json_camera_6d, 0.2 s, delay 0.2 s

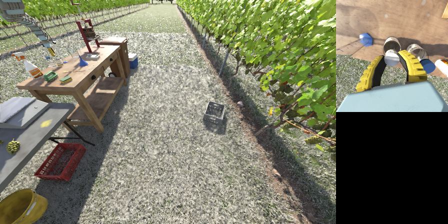R -1450 -727 1450, -2 71 71, 49 62 -61, 34. Base. Camera 1557, 2 -71 -70
{"arm": {"position": [-1.450, -0.727, 1.450], "rotation": [0.869, -0.335, 0.364, 0.494, 0.622, -0.607], "gripper": 0.034}, "base": [0.000, 0.000, 0.000]}

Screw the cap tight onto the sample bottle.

{"arm": {"position": [-1.448, -0.724, 1.452], "rotation": [0.876, -0.329, 0.352, 0.482, 0.621, -0.618], "gripper": 0.024}, "base": [0.000, 0.000, 0.000]}
